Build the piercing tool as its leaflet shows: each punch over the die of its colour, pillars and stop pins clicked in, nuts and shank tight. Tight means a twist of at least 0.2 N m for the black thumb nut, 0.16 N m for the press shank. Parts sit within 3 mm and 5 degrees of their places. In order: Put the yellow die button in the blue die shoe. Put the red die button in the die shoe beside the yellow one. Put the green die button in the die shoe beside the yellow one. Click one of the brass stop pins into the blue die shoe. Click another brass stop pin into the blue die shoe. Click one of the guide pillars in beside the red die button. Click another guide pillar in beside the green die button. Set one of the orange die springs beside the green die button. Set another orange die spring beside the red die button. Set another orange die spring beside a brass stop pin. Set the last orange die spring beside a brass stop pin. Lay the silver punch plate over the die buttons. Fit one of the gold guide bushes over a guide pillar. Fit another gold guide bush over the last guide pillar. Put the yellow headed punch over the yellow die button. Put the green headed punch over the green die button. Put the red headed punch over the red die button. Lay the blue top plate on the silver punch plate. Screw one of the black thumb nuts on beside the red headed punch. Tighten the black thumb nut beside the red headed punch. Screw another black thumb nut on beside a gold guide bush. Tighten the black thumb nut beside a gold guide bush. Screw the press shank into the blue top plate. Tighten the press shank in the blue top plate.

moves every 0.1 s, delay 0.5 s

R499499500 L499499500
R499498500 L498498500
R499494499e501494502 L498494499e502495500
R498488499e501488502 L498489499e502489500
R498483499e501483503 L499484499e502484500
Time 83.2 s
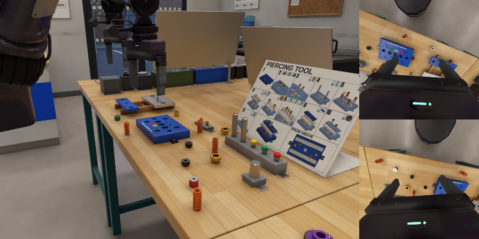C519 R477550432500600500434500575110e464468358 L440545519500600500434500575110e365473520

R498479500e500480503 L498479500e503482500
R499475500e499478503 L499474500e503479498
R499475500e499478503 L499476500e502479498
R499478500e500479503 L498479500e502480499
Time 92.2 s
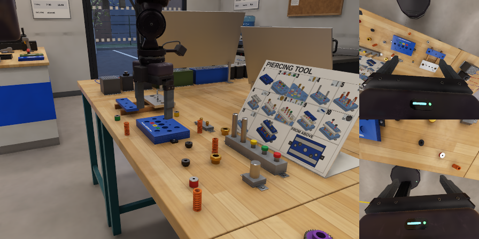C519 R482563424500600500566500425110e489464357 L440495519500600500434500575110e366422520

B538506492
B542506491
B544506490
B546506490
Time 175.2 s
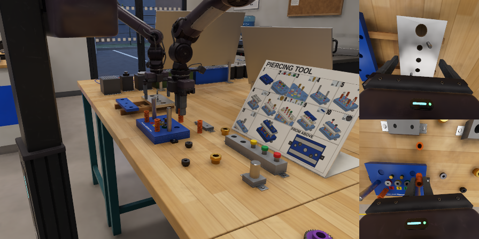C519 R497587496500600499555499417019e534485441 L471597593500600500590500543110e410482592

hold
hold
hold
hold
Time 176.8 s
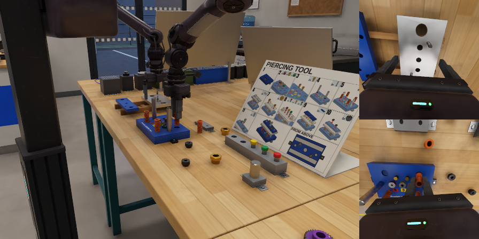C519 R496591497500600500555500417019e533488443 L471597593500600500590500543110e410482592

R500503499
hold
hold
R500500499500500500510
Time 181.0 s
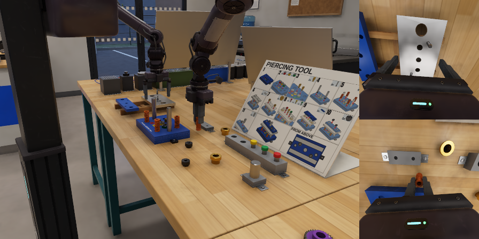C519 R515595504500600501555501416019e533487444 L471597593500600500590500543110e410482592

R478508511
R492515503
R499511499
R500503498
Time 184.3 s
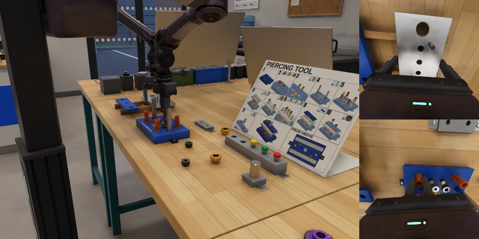C519 R484595523500600500555500417019e521493467 L471601592500600500590500543110e412485591

L500499499
hold
R500499499
hold
R500492499 L500492498
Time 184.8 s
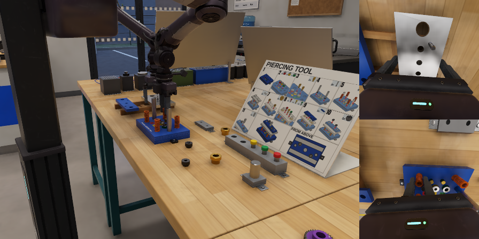C519 R484595523500600500555500417029e521494467 L471601592500600500590500543108e412485591

R499481499 L502482496
R504477496 L507471488
R511480492500500500520 L511464474
R527488485 L514466463
R545496479 L515472458e516493497
R556502475 L513478456e518494496
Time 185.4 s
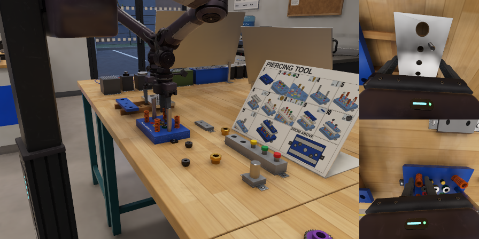C519 R484593523500600500555500417029e522492467 L471600592500600500590500543108e411484591

R561506473 L512480455e519496495
R561508473 L509481455e520497494
R561509473 L507482454499500500500e521498493
R558510473 L506484453e523501491
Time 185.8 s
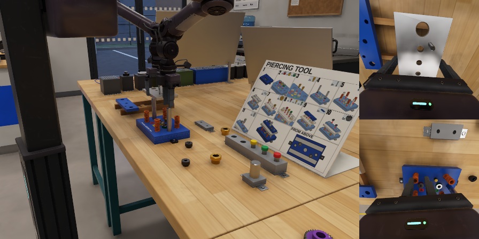C519 R496586518500600500555500417047e528487458 L476586578500600500590500544108e414479592

R554512475 L506484453e526499489
R542515481 L505485452
R524517488 L504485452e529497485
R509512495 L502486452e530492483
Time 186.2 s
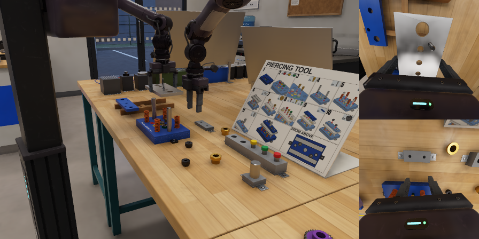C519 R520589508500600500555500417049e534484442 L481580561500600500590500544108e421478589

R501504499500500499500 L500487453e532487480
Re499501505 L497489452e533485478
R498499499 L496490452e531492474
L496494455e525500477
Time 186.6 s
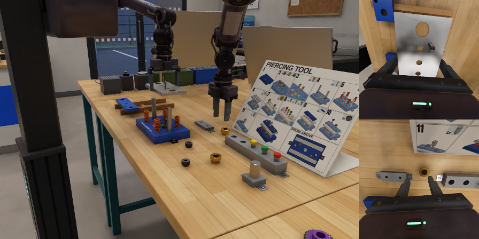C519 R541595498499600500555500417049e534485436 L483574541500600500590500544108e433478584

L493503461e521507478
L494509474
L496514489
L497512498
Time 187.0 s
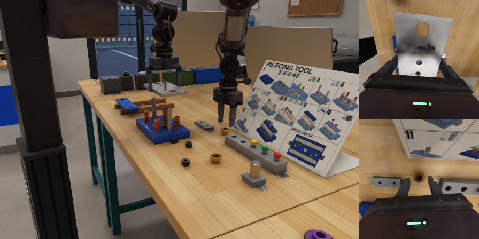C519 R542597498500600500555500417049e534485437 L483570520500600500590500544108e446473574

L497504501
hold
hold
L499497499
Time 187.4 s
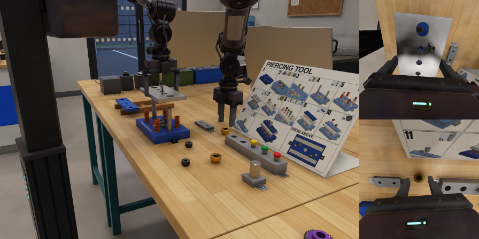C519 R543598497500600500555500417049e534485437 L482574505500600500590500544108e453477567

hold
hold
hold
hold
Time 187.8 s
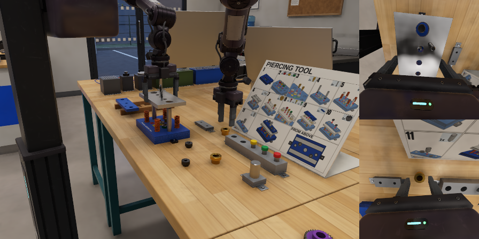C519 R542598498500600500555500417049e534485437 L481576505500600500590500544108e453478567

hold
R497499501 L497497501
hold
hold
hold
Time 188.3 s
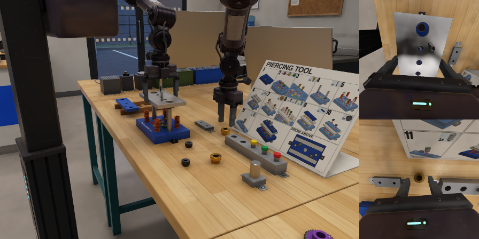C519 R543598498500600500555500417049e534485437 L481576505500600500590500544108e453478567

L498500501
L498503501501500499500
L498508501
L498512500
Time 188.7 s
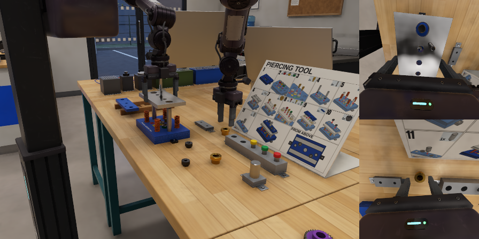C519 R542598498500600500555500417049e534486437 L481576506500600500590500544108e453478567

L498516501
L498516500
L498513500
L498508500
R498498500 L498504500
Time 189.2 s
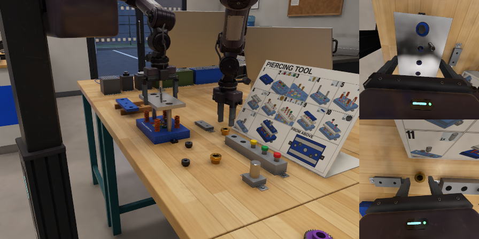C519 R542598498500600500555500417049e534486437 L481579506501600501590499544108e453481566

L498501500
hold
hold
L499497500
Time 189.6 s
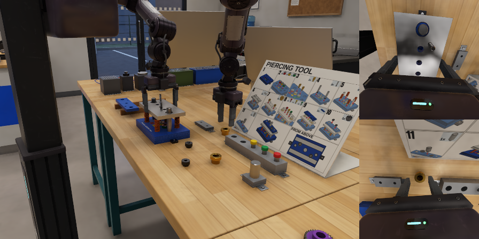C519 R542598498500600500555500417049e534486437 L481587506501600501590499544108e453485565

hold
hold
hold
hold
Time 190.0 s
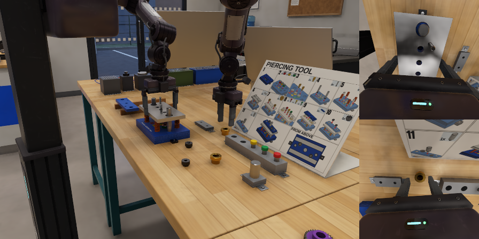C519 R542597498500600500555500417049e534485437 L481589506501600501590499544108e453485565

hold
L499499500
L499503500500500500510
L498502500
hold
L498499500
L498496500
L499493500
L499493501
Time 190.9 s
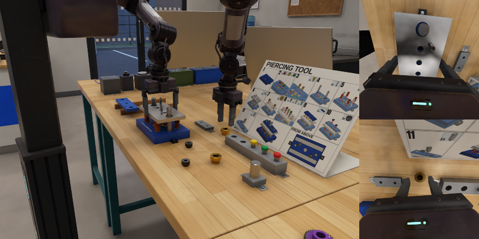C519 R542597498500600500555500417049e534485437 L481589506500600500590500544108e453486565

L498493500
L498494500
hold
hold
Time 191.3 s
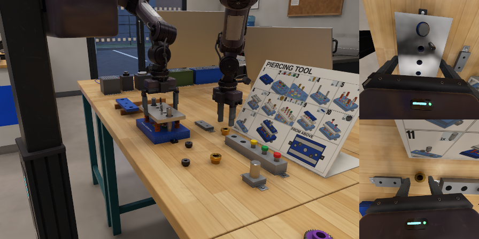C519 R542597498500600500555500417049e534486437 L481588506500600501590499543110e453485565

L498499500
hold
hold
hold
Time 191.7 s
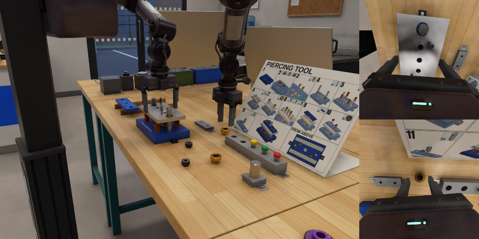C519 R542597498500600500555500417049e534485437 L481586506500600501590499544110e453484565

R498505498
R497512497
R497515498
R499513499500500500470
R499508499
hold
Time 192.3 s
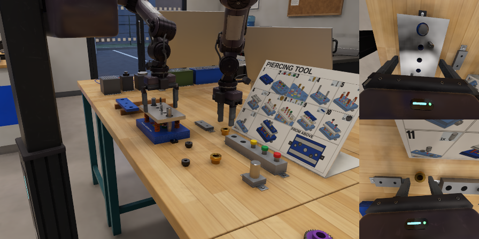C519 R542599497500600500555500417049e534486437 L481586506500600501590499544110e453484565

hold
hold
hold
L499497500e501495500
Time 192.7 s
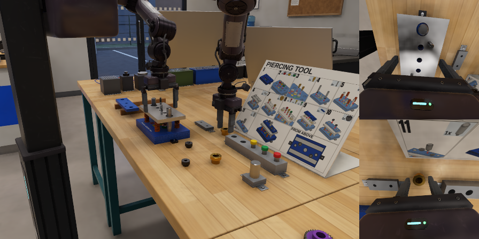C519 R542604497500600500555500417048e533489438 L481586506500600501590499544110e453484565

L499488500
L498478500
L497473502
R497497501 L494474507499500501462
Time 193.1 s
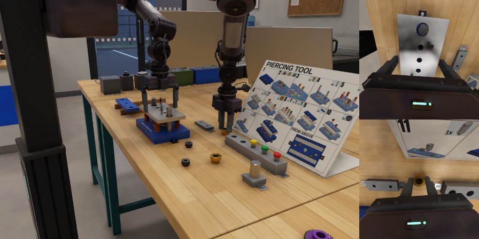C519 R542604497500600500555500417033e533489438 L481585506500600501590499544110e453484565

R495489502 L486484519
R489480504 L477494534500500500500
R474473510 L468502546e460492535
R458468515 L463506553e449492538
